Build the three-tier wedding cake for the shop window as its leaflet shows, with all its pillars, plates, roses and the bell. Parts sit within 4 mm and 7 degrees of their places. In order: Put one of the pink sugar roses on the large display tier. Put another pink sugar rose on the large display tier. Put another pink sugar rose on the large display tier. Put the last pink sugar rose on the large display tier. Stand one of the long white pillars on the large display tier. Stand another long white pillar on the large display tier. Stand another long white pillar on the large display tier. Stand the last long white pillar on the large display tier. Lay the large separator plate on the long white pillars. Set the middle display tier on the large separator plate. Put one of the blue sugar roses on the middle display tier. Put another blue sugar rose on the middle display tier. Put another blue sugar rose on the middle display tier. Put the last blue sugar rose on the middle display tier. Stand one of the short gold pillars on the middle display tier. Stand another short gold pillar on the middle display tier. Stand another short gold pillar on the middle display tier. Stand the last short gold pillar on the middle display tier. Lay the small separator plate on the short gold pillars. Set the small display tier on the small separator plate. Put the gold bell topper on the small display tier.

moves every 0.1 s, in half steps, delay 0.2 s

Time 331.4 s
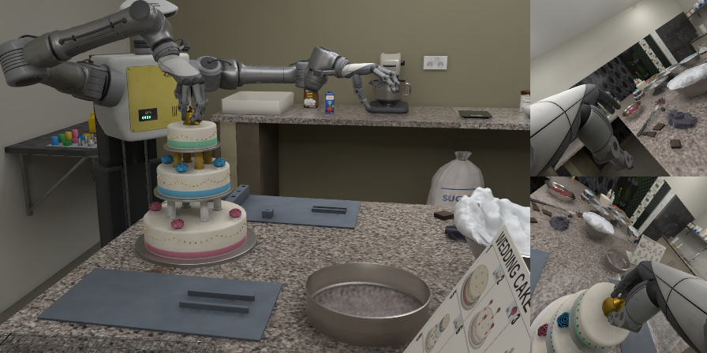C516 R455558589500600500571500429025t515527634i527568636m507568635r489546560e351526600 L585560679549582470431557544089t510502634i526396635m507397636r489457572e538552793

Rt499493500i500512499m500510500r500498505
Ri499512499m500510500r500497507
Rt500497500i499507500r500498508
Rt500501500r500499506
Rt500501500r500500504
hold
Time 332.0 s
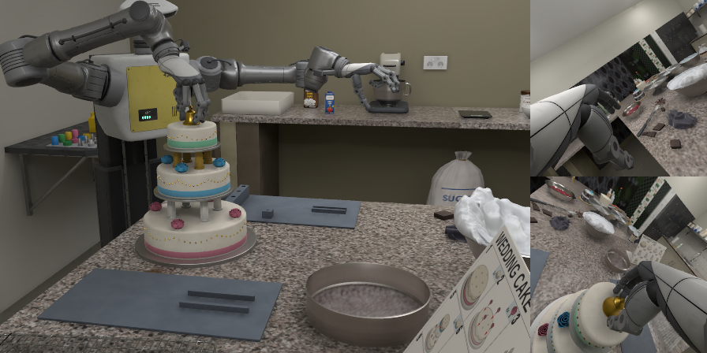C516 R455558589500600500571500429043t514521634i526580635m507579635r489544568e351526600 L585560679549582470431557544089t510502634i526396635m507397636r489457572e538552793

hold
R499486502r500500501
R499468502
R498440503
R497420508
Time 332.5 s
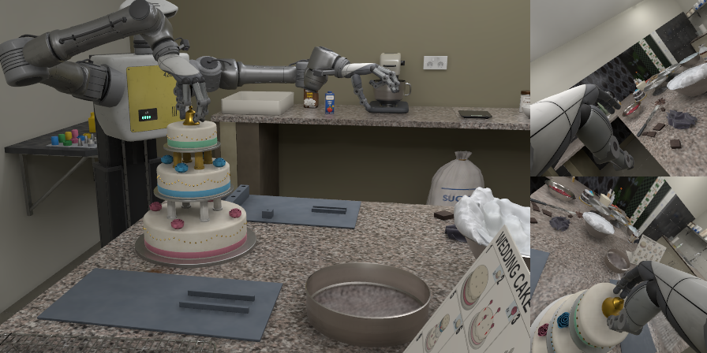C516 R455555589500600500571500429042t514522634i526580636m507579635r489543571e351525600 L585560679549582470431557544089t510502634i526396635m507397636r489457572e538552793

R498418522497500498500
R498432544493500496500
R500460578488500490500
R502484605485500486500
R500500616484500485500
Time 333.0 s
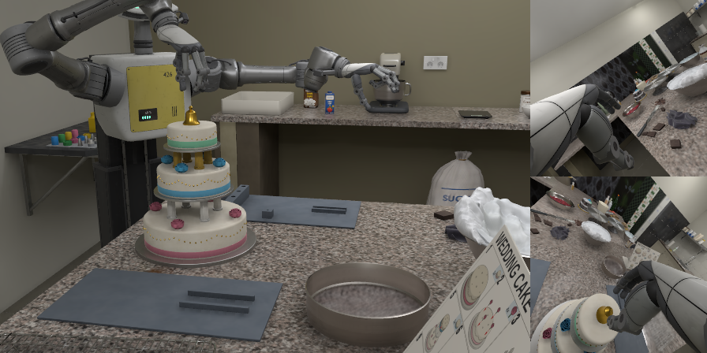C516 R455539597504600496571494429042t514522634i526580636m507579635r489543571e353517602 L585560679549582470431557544089t510502634i526396635m507397636r489457572e538552793

R500504612484500488500
R502504594488500490500
R500504574491500492500
R499502549494500494500
R497502531498500496500
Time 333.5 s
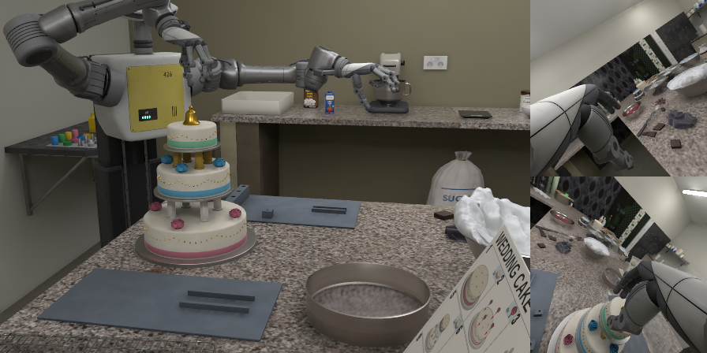C516 R456539623516597482569476431042t514522634i526580636m507579635r489543571e357512603 L586560679548582470431557544089t510502634i526396635m507397636r489457572e538552793

R498500515
hold
hold
hold
hold
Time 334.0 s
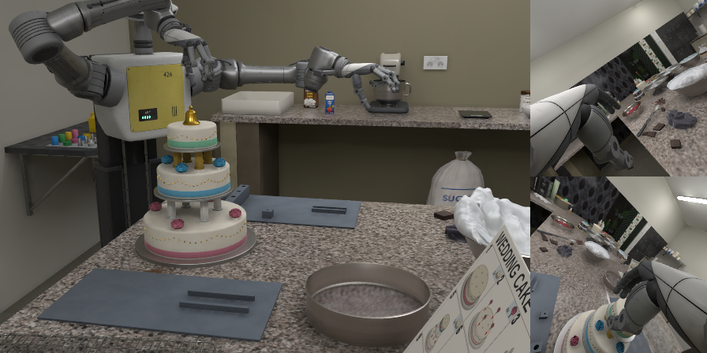C516 R456540627517597481568475431042t514522634i526580636m507579635r489543571e359511604 L585560679549582470431557544089t510502634i526396635m507397636r489457572e538552793

hold
hold
hold
hold
hold
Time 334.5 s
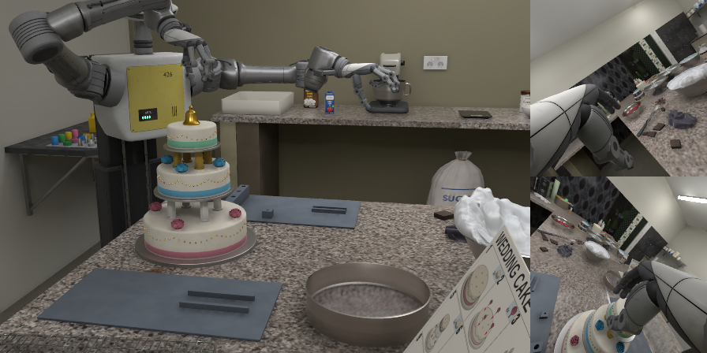C516 R456540627517597481568475431042t514522634i526580636m507579635r489543571e359511604 L585560679549582470431557544089t510502634i526396635m507397636r489457572e538552793

hold
hold
hold
hold
hold
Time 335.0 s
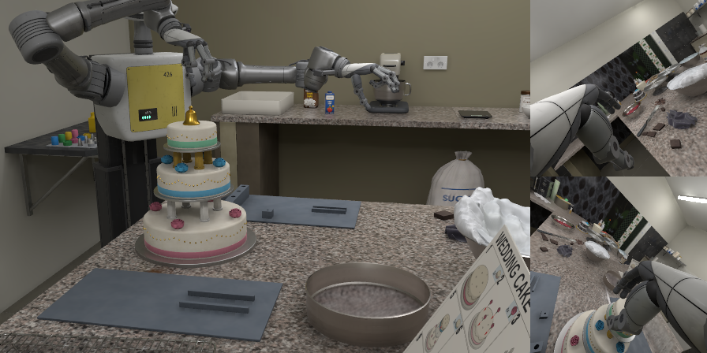C516 R456540626517597481568475431042t514522634i526580636m507579635r489543571e359511604 L585560679549582470431557544089t510502634i526396635m507397636r489457572e538552793

done
